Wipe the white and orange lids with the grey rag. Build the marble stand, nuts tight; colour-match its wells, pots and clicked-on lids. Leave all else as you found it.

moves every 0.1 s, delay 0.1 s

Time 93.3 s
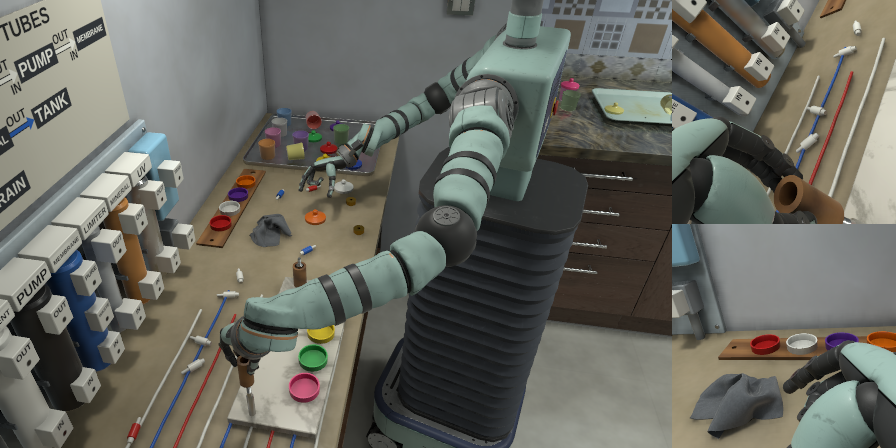C536 R487692558472562427407500536047t513498604i513580605m505537562e577657629 L461677399501600503575501434019t512476604i520444605m506445605e541620413

L501503500
L502506501
L503509501
L502514501
L501519501
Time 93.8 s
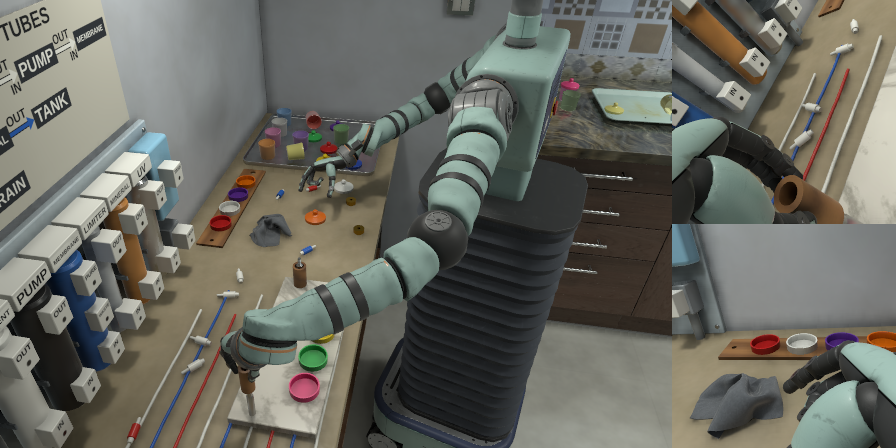C536 R487692558472562427407500536047t513498604i513580605m505537562e578657629 L461681399502600504575501434019t512476604i520444605m506445605e538623414

L501523501
L501526501
L501524500
L502519500
L502512501
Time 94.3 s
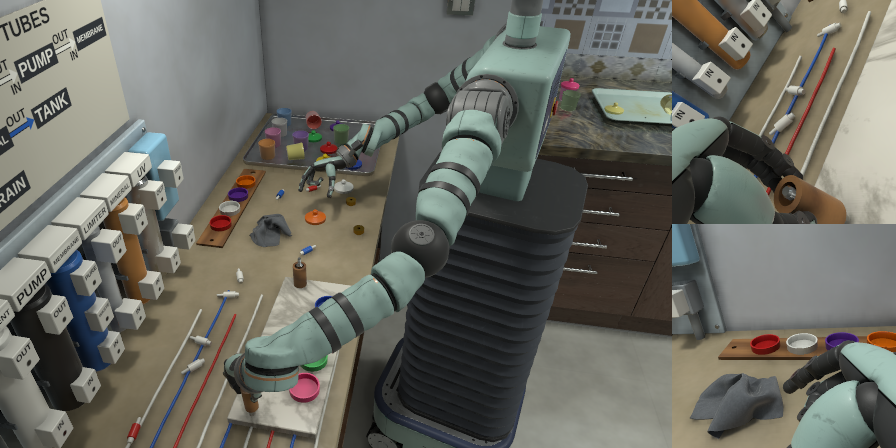C536 R487692558472562427407500536047t513498604i513580605m505537562e577657629 L461695399502600504575502434019t512476604i520444605m506445604e533631419

L502507501
hold
hold
hold
L502498501
R501497501 Lt501494499i500504499
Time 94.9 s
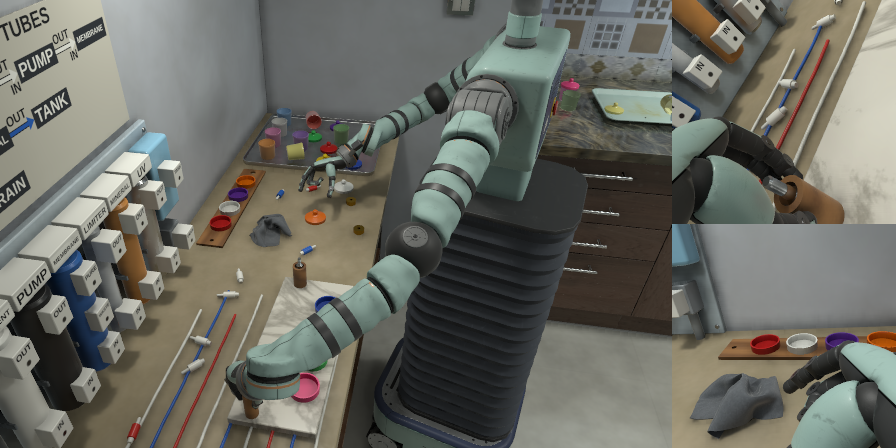C536 R487692558472562427407500536047t513498604i513580605m505537562e578657629 L461699399502600504575501434019t512476604i520444605m506445604e531633422

R501490501 Lt500498500i500501500m500501500
R501480500 Lt500501500i500499500m500499500
R502469500 L501497501t500501500i500498500m500498500
R502463500e492484510 L501496500t500502500i500498500m500498500
R501468501e492485508 L502488500t500502500i500497500m500497500
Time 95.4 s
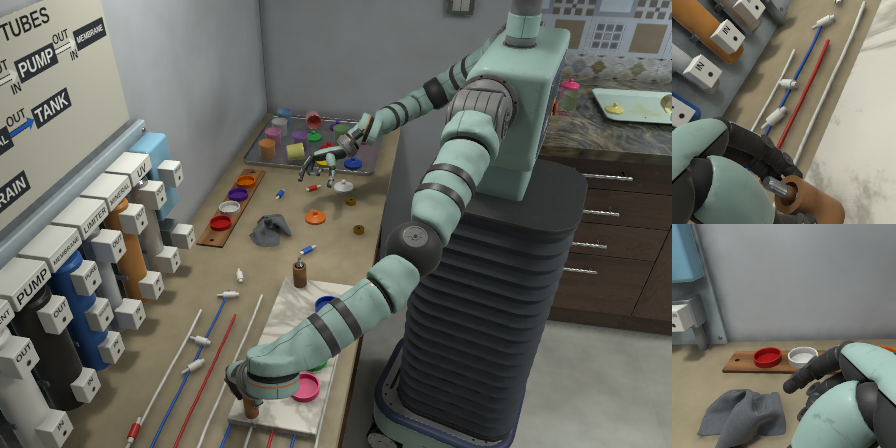C536 R487685558472562427407500536047t513498604i513580605m505537562e576654632 L461699399502600504575501434022t512478604i520443605m506444605e531633422

R501478500e494490505 L502479501t500505500i500495500m500495500
R502488500e496495502 L502471501m500495500
L502465501t500504500
R501498501 L502460501m500498501
L502456502501500500500
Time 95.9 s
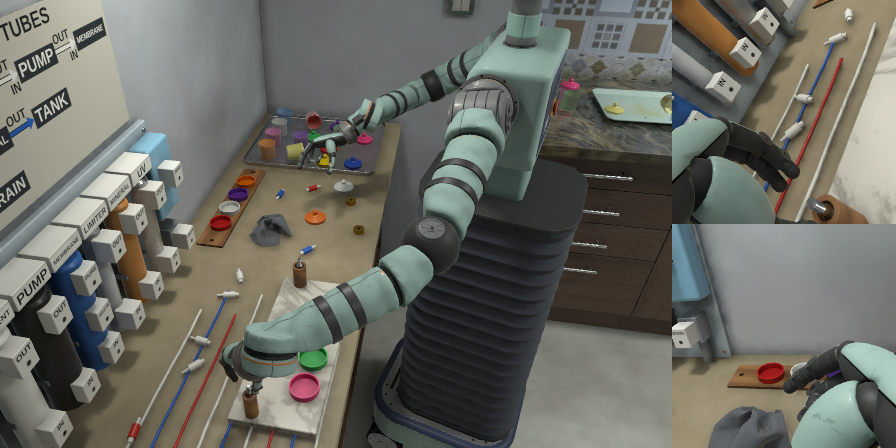C536 R487675558472562427407500536047t513498604i513580605m505537562e574649635 L461685399502600504575501434032t512483604i520438605m506438605e536627417

L502455501t501501500m500499500
L501456501
L501464501e503488497
L502476501e501497499
L502488500e501501501
